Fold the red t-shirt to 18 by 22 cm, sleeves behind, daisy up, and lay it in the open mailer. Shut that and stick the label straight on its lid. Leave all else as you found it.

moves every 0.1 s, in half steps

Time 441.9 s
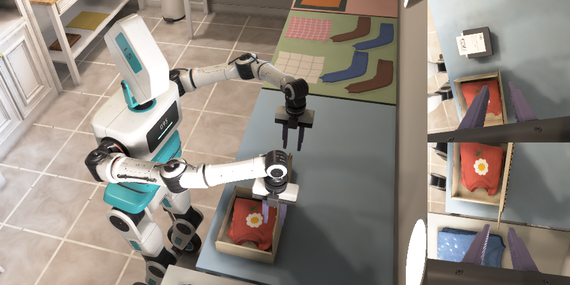C544 R529788452500600500596500471039e458740463 L554788534500600500596500471041e518739597

R500508500 L500508500500500500497
R500514500 L500514500
R500516500500500500496 L500516500
R500520500 L500520500500500500494
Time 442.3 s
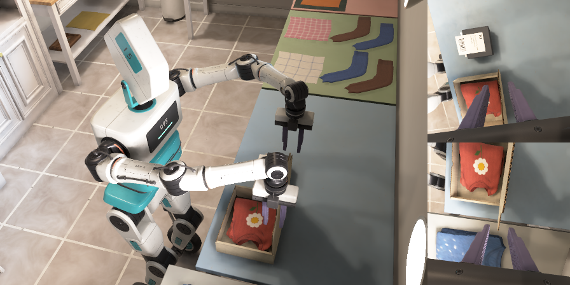C544 R530791452500600500596500471039e457742461 L554791534500600500596500471038e518740597

R500524500500500500492 L500524500500500500493
R500530500 L500528500
R500532500500500500497 L502530500500500500497
R500532500 L502532500
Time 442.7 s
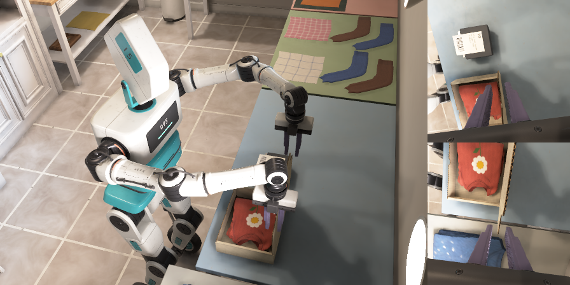C544 R529797452500600500596500471027e456745458 L554797534500600500596500471028e519743598

R500530500 L500532500500500500497
R500528500 L500530500
R500526500500500500496 L500524500
R500522500 L500520500
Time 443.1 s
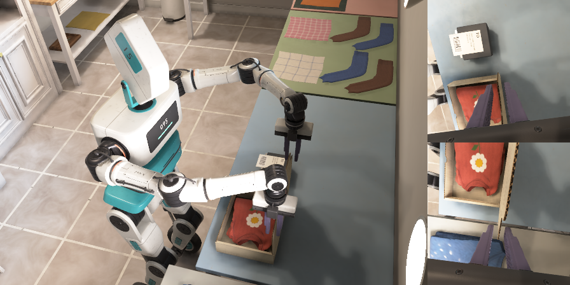C544 R529803452500600500596500471023e456748456 L554803534500600500596500471025e520746599

R500518500 L500518500
R500514500 L500514500
R500510500500500500491 L500510500500500500489e498494504
R500506500 L500506500e498494504
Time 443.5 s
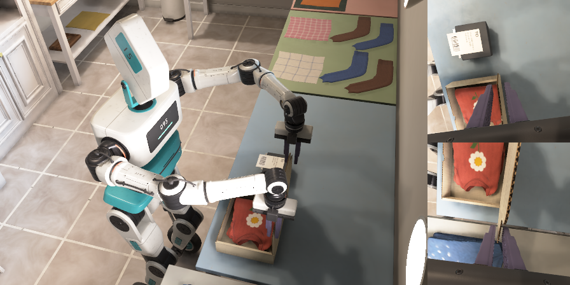C544 R530806452500600500596500471014e455750455 L554806534500600500596500471025e520746600

R500502500500500500495 L500502500500500500484
R500502500
L500502500
R500502500 L500502500
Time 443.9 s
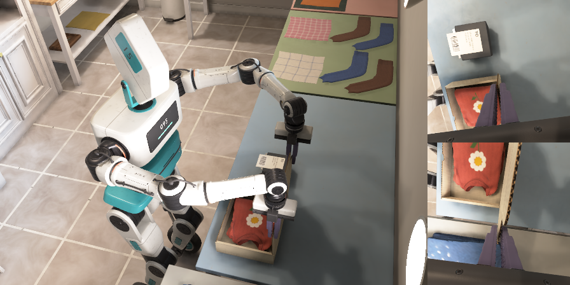C544 R530807452500600500596500471009e455750455 L554807534500600500596500471007e520746600

R500502500 L500502500
L500502500
R500502500500500500503 L500502500500500500503
R500502500500500500503 L500502500500500500503
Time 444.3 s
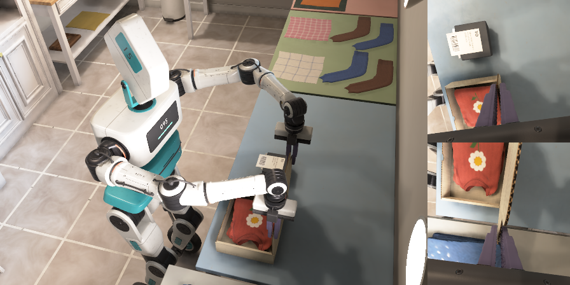C544 R530807452500600500596500471009e455750455 L554807534500600500596500471007e520746600

R500502500500500500503 L500502500500500500503
R500500500500500500503 L500500500500500500503
R500500500500500500496 L500500500500500500503
L500500500500500498497
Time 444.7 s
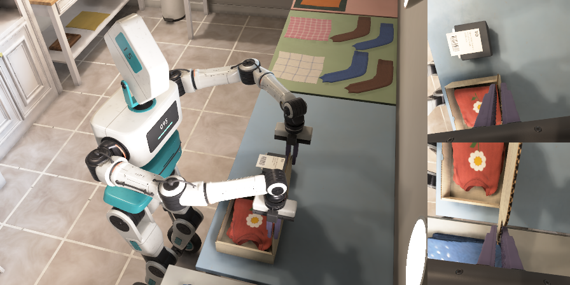C544 R530808452500600500596500471010e455750455 L554807534500600500596500471010e520747600

hold
hold
hold
hold
R498500500500506500500 L498498500500494502500
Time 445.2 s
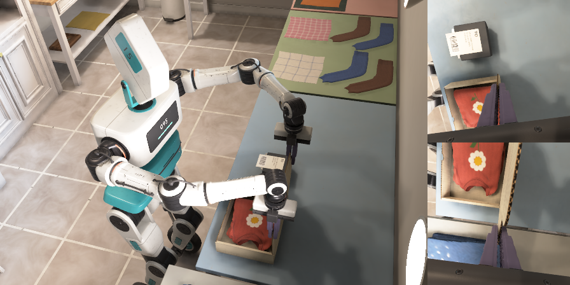C544 R530808452500600500596500471006e455750455 L554807534501600500596500471004e520746600

R496500500500512500500 L496500502500488502500
R496500502500514500500 L496500502500484500500
R496500502500516500500 L496500502500484498500
R494500502500516500500 L494500500500484500500
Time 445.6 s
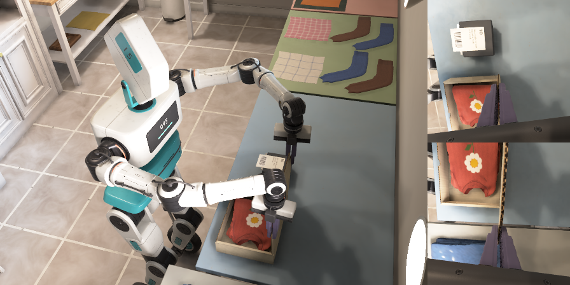C544 R529808453500600500593500462006e455750453 L553807534500600500598500480005e520746601

R494500502500518500500 L494500500500482500500
R494500504500520500497 L492500500500480500500
R494500504500522500500 L492500500500478500500
R492500506502524500500 L492500499500474500500
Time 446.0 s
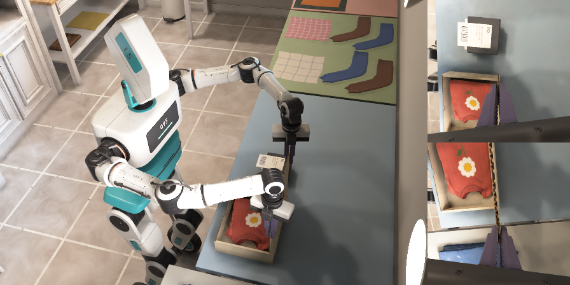C544 R527808453500600500585500448006e453751451 L552807534501600500600500496005e520746602

R492500506502526500509 L490500499500472500500
R492500506500530500500 L490500499500472500500
R493500508500532500500 L490500499500470500500
R493500508500532500500 L490500497498470500500
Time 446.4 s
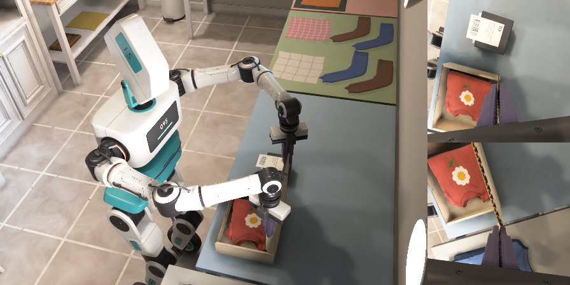C544 R526808454500600500572500431004e451751449 L550807534501600501598499517006e520746603

R495500508500532500500 L490500495498468500500
R495500510502532500500 L490500495500468502500
R495500512502532500500 L490500493500468502500
R495500512500530502500 L490500493498468500500
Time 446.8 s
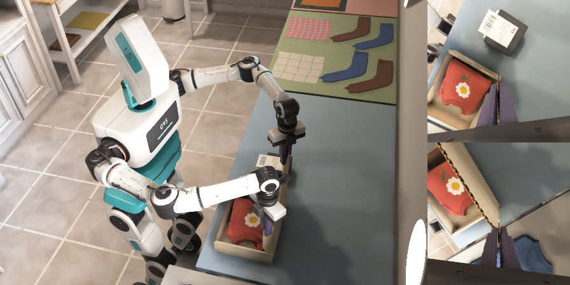C544 R524808456500600500553500415006e450751447 L548807534500600501592500540006e520746603

R497500512500530502500 L490500493498470500500
R497500512502528500500 L492500493500470500500
R497500512502526500500 L491500491500472500500
R499500512500526500500 L491500491498474500500
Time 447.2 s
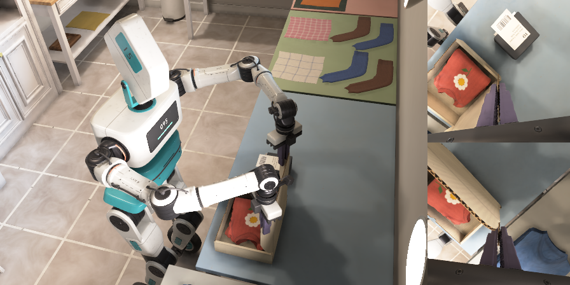C544 R523808458500600500534500406006e450751447 L546807533500600501580499559005e520745602

R499500512500524500500 L494500492498476500500
R501500512502520500500 L494500492498480500500
R501500510502518500500 L494500492500482500500
R501500510502518500500 L496500492500482500500
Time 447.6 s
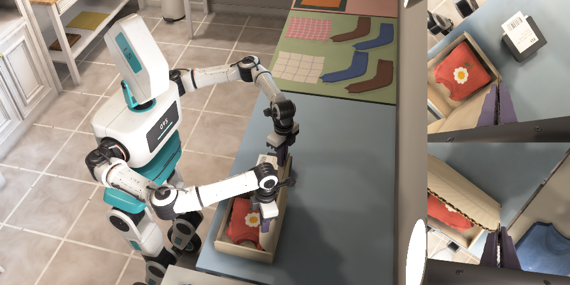C544 R523808459500600500520500402006e450751447 L545807532500600500571500570005e520745602

R501500510500516500500 L496500492500484500500
R501500510500514500500 L496500492498486500500
R500500508502512498500 L496500494498486500500
R502500506502508498500
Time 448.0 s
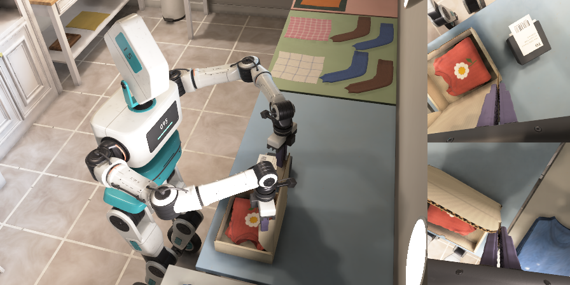C544 R523808460500600500506500400005e450751446 L544807531500600500561500580005e520745602

L500500496
hold
hold
R500500504500504500500 L498500496500494500500
